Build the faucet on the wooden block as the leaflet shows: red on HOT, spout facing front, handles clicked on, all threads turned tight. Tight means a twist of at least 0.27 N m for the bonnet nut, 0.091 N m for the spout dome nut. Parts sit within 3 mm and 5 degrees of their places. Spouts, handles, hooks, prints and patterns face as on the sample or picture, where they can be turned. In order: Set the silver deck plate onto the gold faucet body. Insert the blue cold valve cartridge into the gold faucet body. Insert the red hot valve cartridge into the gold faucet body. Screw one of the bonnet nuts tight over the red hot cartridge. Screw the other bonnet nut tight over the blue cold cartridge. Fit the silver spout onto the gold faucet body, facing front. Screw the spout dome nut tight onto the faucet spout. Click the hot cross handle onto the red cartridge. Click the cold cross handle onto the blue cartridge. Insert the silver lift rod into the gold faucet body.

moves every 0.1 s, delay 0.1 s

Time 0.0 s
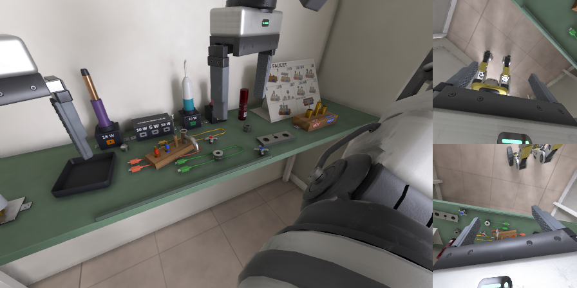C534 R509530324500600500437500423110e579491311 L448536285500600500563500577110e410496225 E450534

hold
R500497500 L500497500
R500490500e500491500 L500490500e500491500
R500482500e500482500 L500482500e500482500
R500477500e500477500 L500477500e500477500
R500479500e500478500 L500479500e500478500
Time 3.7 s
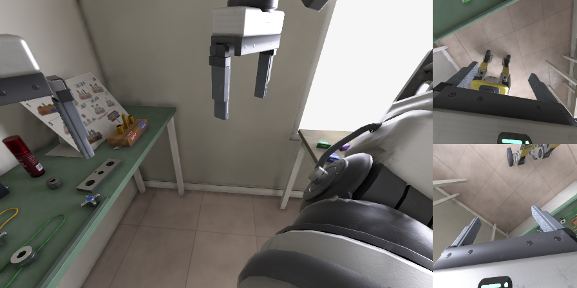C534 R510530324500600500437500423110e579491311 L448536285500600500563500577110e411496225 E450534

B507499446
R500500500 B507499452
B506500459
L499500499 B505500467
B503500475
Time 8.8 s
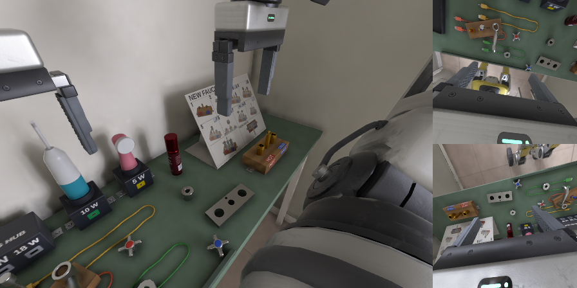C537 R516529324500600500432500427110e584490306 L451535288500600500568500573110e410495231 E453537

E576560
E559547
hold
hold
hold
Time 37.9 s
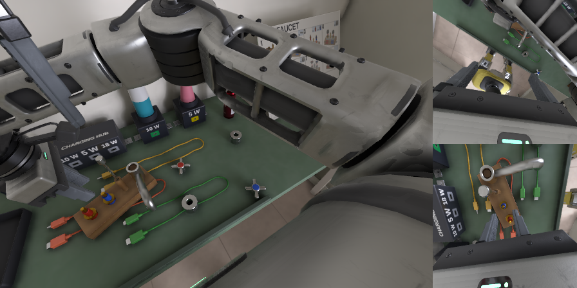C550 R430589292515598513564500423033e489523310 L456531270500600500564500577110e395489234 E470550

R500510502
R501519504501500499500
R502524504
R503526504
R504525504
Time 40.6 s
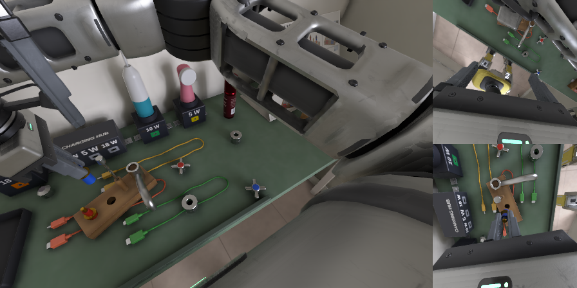C550 R434570297516598514564501423013e493513313 L456531270500600500564500577110e395489234 E470550

R517454521499497500500e522462505
R522460528499497500500e527463507
R526469534500497500500
R529477538500496500500
R531485541500495499500
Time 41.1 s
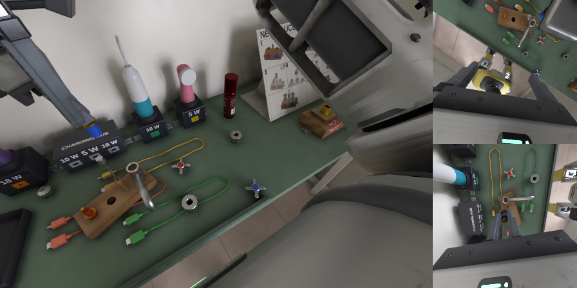C550 R446551312514598514569500427013e509498319 L456531270500600500564500577110e395489234 E470550

R532490542500495499500
R533494542500495500500
R533496542500495500500
R533497543500496500500
R533497543500496500500
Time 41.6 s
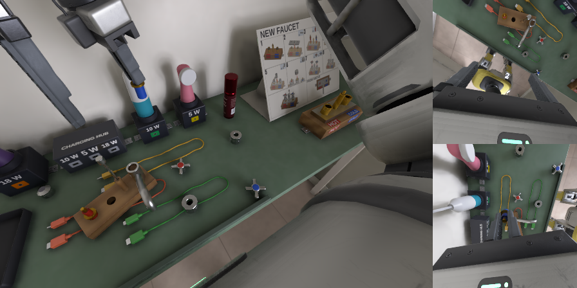C550 R465547337513598515575500434013e528499328 L456531270500600500564500577110e395489234 E470550

R534497542500495500500
R536497540500495500500
R537498539500495500500
R539499537500495500500
R541500535500495500500
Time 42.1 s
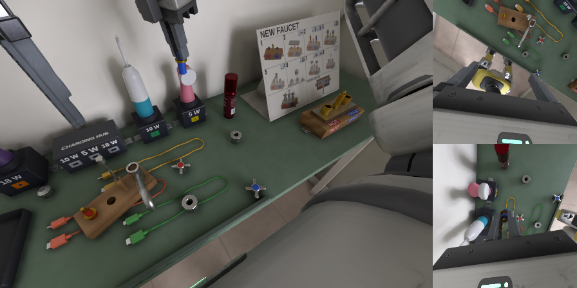C550 R482546357512598516581500441013e546502332 L456531270500600500564500577110e395489234 E470550

R542501533500495500500
R544502530500495500500
R543503526501495500500
R527502516
R509500505500499499500
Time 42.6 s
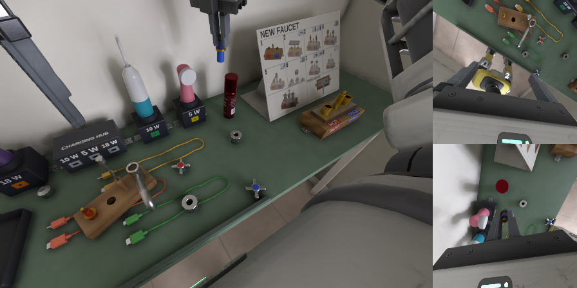C550 R503547371510598517585501448013e562507331 L456531270500600500564500577110e394489234 E470550

hold
hold
hold
hold
R520502509500497501500e516501496
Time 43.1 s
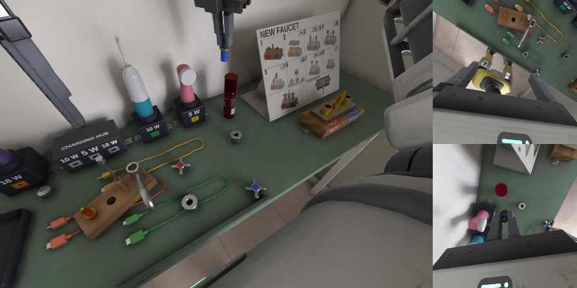C550 R503547371511598517585499448013e561506331 L456531270500600500564500577110e395489234 E470550

R541505517500495501500
R552507519500495501500
R552508516500495500500
R551508513500495499500
R552508510500495499500
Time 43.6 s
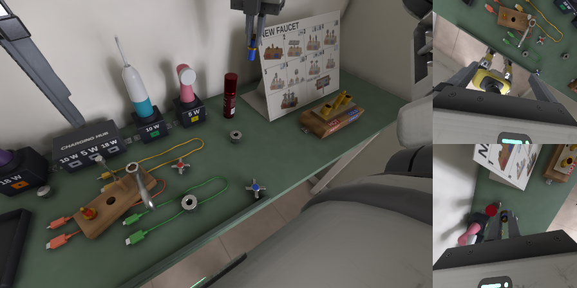C550 R531551380509598518590500457013e579512327 L456531270500600500564500577110e395489234 E470550

R553510507500495500500
R553511504501495500500
R552511502501495500500
R552511500500495500500
R552512498500495500500
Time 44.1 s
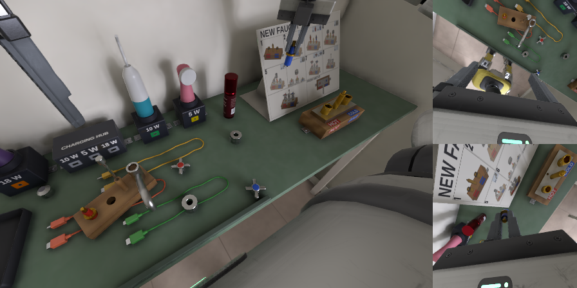C550 R557556382507598519594500465013e596521317 L456531270500600500564500577110e395489234 E470550

R552513497500496499500
R552513497500496499500
R552513498500495500500
R552513497500495500500
R552512497501496500500
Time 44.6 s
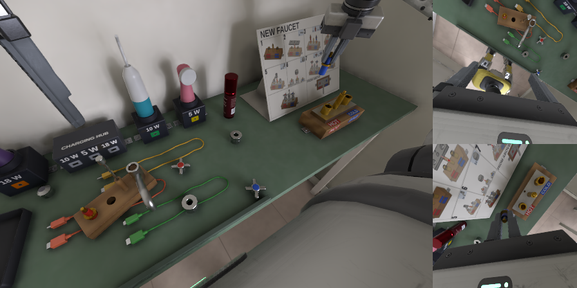C550 R585563381505598520596500473013e607529305 L456531270500600500564500577110e395489234 E470550

R552512497501496500500
R552513498500495499500
R548519498500495499500
R541525498501496500500e504509490
R526529498e504509492
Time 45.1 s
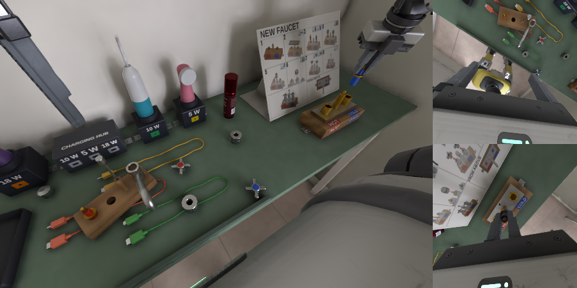C550 R611572380504598520598500481013e611533298 L456531270500600500564500577110e395489234 E470550

R511530499e503505495
R502521500500500499500e501502497
R500510500e500502500
R499503500
hold
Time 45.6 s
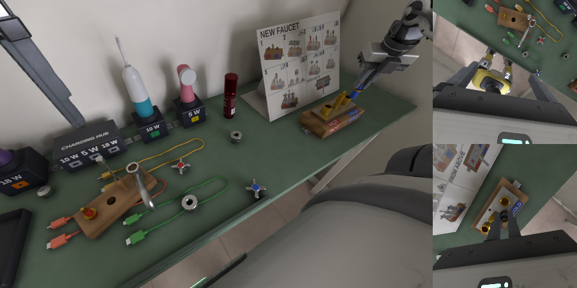C550 R614582380504598521598500482013e612535296 L456531270500600500564500577110e395489234 E470550

R500500500
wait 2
R502500508
R504501515
R504505516
R503509511
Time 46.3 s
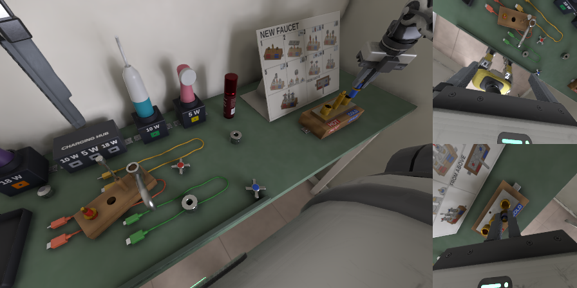C550 R615582384504598521598500482013e609532301 L456531270500600500564500577110e395489234 E470550

R502512506
R501513502
R500513500
R500514499
R500516499
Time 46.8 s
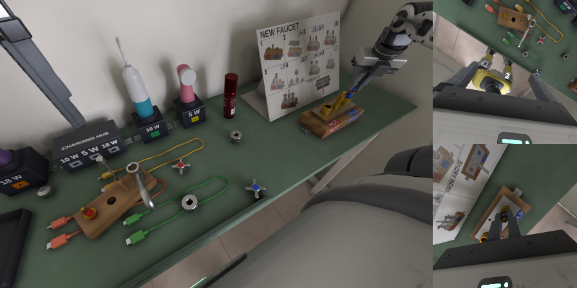C550 R615588386504598521598500482013e609532303 L456531270500600500564500577110e395489234 E470550

R500516500
R500515500
R500514499
R500511499
hold
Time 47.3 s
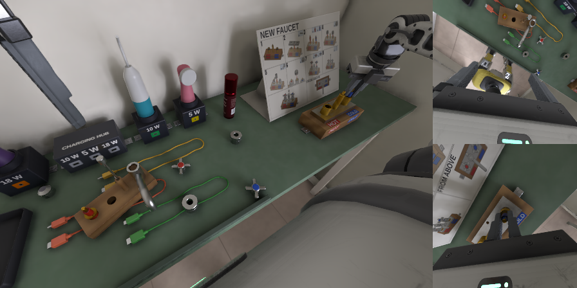C550 R615593387504597522598500482013e608532304 L456531270500600500564500577110e395489235 E470550

hold
R501513499
R500515499
hold
hold
hold
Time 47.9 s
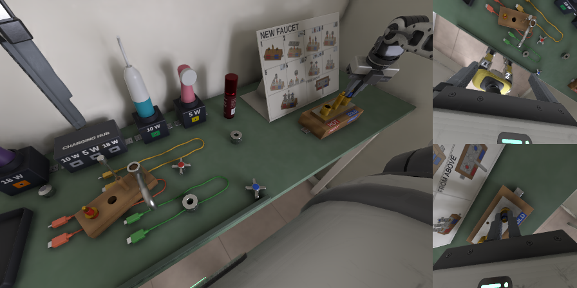C550 R616593387504597522598500482013e609532304 L456531270500600500564500577110e395489235 E470550

R500508499 L501486503500496500500
R500502499 L501472503500493500500
R500500499 L502461502500490500500
R500500499499500500510 L501458500500489500500
L500465500500491500500e512484494
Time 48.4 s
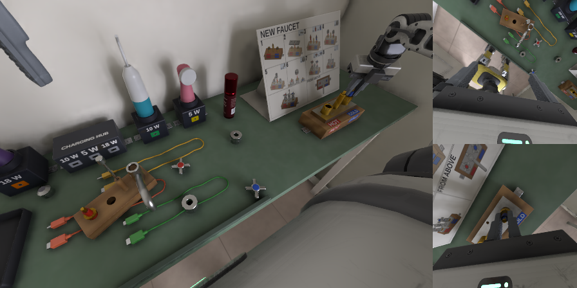C550 R615593386504598521598500482023e608532302 L456516270500600501553499585110e398483232 E470550

R500498499 L500476500500494500500e509488495
R499486498 L500488500
R497472494 L500497500500499500500
R489463489499500501500
R479461487499499501500
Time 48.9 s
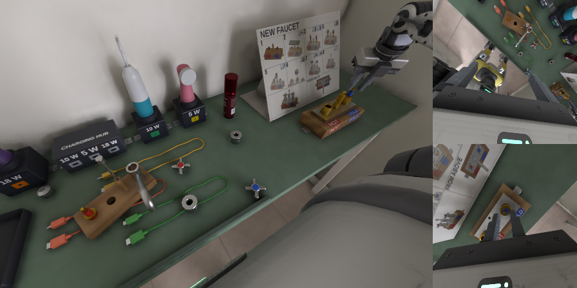C550 R612580383504598521598500482023e610533300 L456509270500600500548499588110e401480231 E470550

R466471485499499500500
R456483484498499500503
R450489484498499500500
R449490484498499500500 L500500500
R449490484498499500500
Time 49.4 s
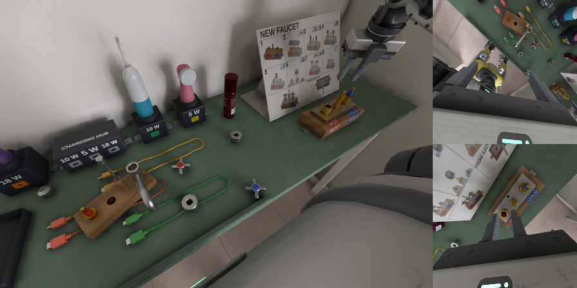C550 R588571374504598519599499484026e611533297 L456509270500600500548500588110e401480231 E470550

R449491484498498500500
R448491484498498501500
R449490484497499501503
R449490484498499501500
R450490484498498500500
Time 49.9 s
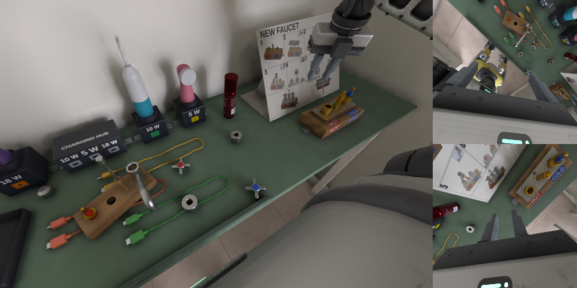C550 R563566366503599516599499486029e607529304 L456509270500600500548499588110e401480231 E470550

R450491483e485486520
R450492482498499500500e483483520 Le499498500
R450493481498499501500e481482520
R451493481498499501503e479482520
R451494480498499501500
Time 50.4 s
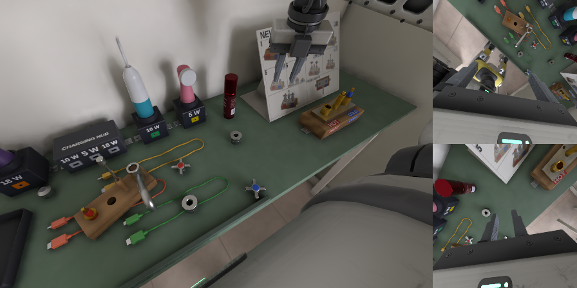C550 R537562356503599513599499488032e598521315 L456510270500600500548500588110e401480231 E470550

R451495479498498500500
R451496478
R455497479498499501500
R472498486
hold
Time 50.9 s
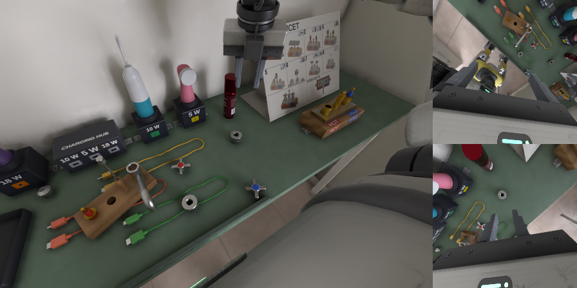C550 R514560345502599510600499490032e583513325 L456510270500600501548499588110e401480231 E470550

R500500500
hold
hold
hold
R481500490500499500500
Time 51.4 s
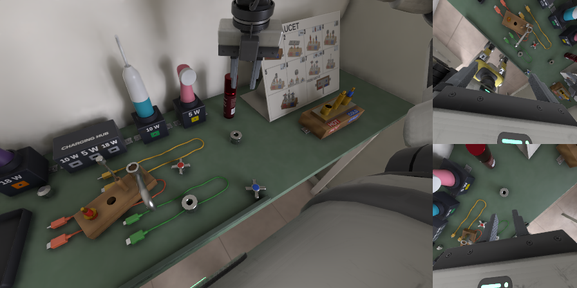C550 R513560345502599510600499490032e583513325 L456509270500600501548499588110e401480231 E470550

R461500479499499500500e467485513
R451500474498499500500e457481514
R452500474498499500500
R454501473
R455503472499499500500
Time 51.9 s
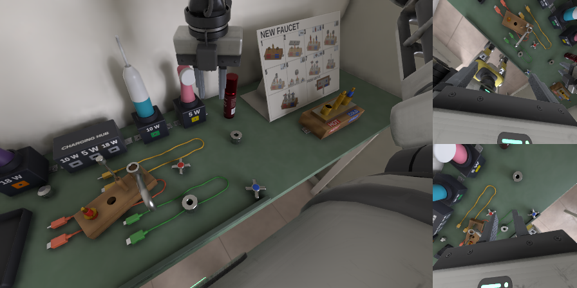C550 R491560332502600508600499492032e562506331 L456509270500600500548500588110e401480231 E470550

R454504471498498501500
R455505470
R456505470499499501500
R457506469498499500500e452495495
R457506468498498500500
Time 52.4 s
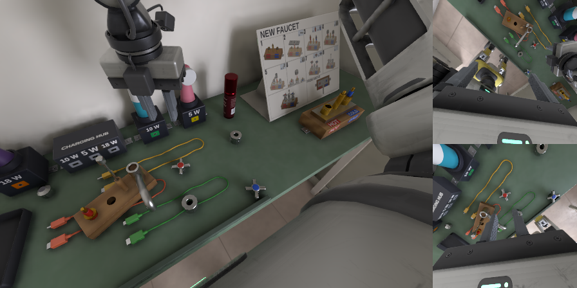C550 R467563316501600505600499495032e536503331 L456509270500600500548500588110e401480231 E470550

R457506469
R457507469499499501500
R457507469498499501500
R457507469498499501500
R457507469498499501500
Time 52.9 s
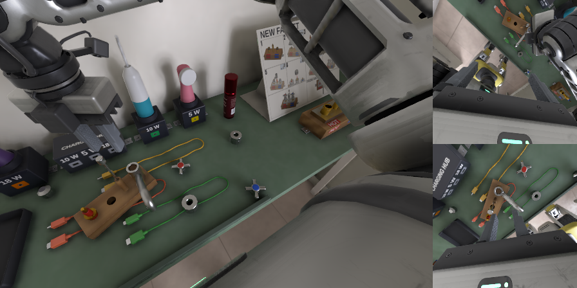C550 R444567299501600502600499497032e510505323 L456510270500600500548500588110e401480231 E470550

R458510469499498501500
R460517471499498501500
R469530478
R480540486
R491540494
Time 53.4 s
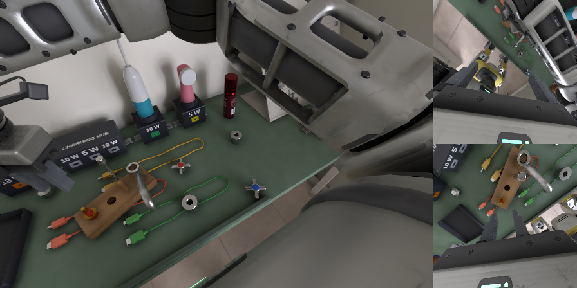C550 R426579285501600500600499499032e492513312 L456510270500600501548499588110e401480231 E470550

R497534499
R500522501
R500510500
hold
R500501500
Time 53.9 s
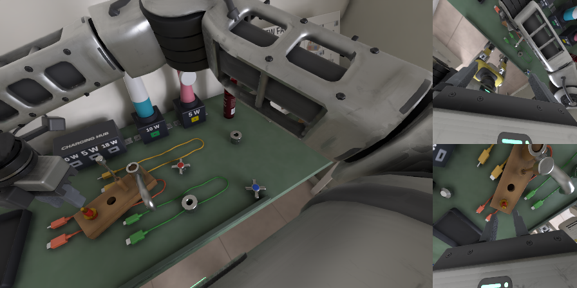C550 R425590285500600500600500499032e490519311 L456510270500600501548499588110e401480231 E470550

hold
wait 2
R500509501
R499519502
R499525502499500500500
R499525501
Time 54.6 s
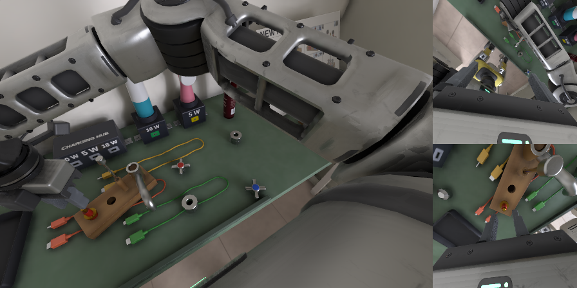C550 R425595285500600500600500499032e490522311 L456510270500600501548499588110e401480231 E470550

R499524500
R500522500
R500515500
R500508501
R500504500
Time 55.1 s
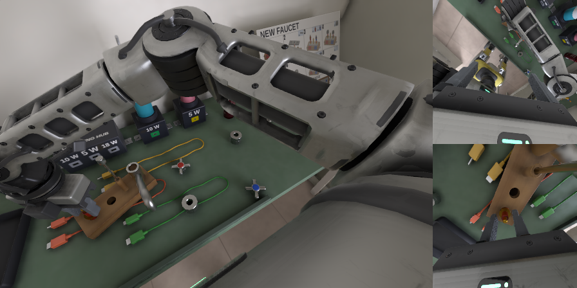C550 R424605286500600499600500499032e488528311 L456510270500600501548499588110e401480231 E470550

hold
hold
R500499500500500501468
hold
R500500500500500500500
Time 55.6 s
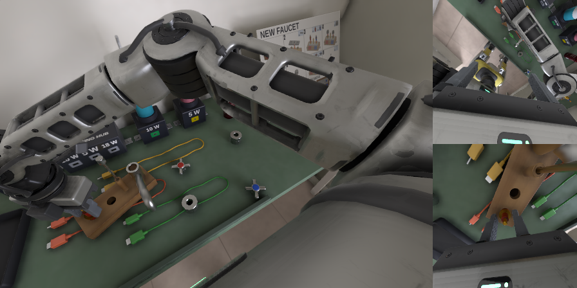C550 R425606286499600499600501499013e489528311 L456510270500600501548499588110e401480231 E470550

R500500500
hold
hold
R500492500
R500483500
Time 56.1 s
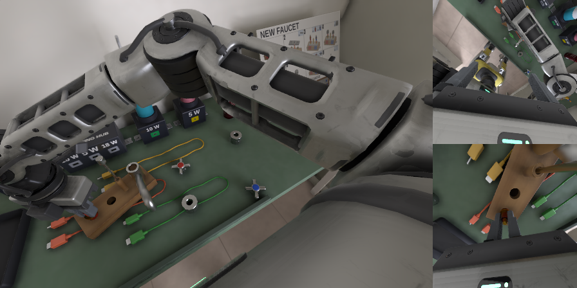C550 R424605285500600499600500499013e489527311 L456510270500600500548499588110e401480231 E470550

R500477500
R500476499
R498472490
R497470480
R494479469
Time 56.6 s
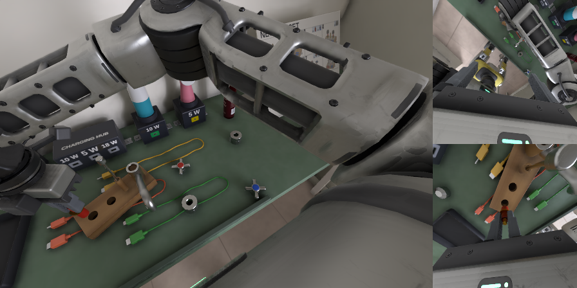C550 R424590280500600499600500499013e489520310 L456510270500600500548499588110e401480231 E470550

R493492463
R494499468
R496500478
R498500489
hold
